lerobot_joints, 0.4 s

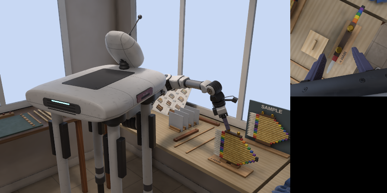R joints 3 109 76 111 83 81 -48, 468 -462 1025, 13 -35 -93, -94 -35 0, 60. Torso joints 574. Base. Camera -920 -713 1665, 83 45 -33, 48 -88 -1
{"j1.pos": 2.7, "j2.pos": 109.4, "j3.pos": 75.5, "j4.pos": 110.9, "j5.pos": 83.0, "j6.pos": 80.8, "j7.pos": -48.1, "grip.pos": 55, "t1.pos": 573.8, "forward.pos": 0.0, "left.pos": 0.0, "turn_left.pos": 0.0}

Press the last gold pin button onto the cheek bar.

{"j1.pos": -8.2, "j2.pos": 110.0, "j3.pos": 63.9, "j4.pos": 124.2, "j5.pos": 82.1, "j6.pos": 80.9, "j7.pos": -53.4, "grip.pos": 55, "t1.pos": 573.1, "forward.pos": 0.1, "left.pos": 0.1, "turn_left.pos": 0.0}
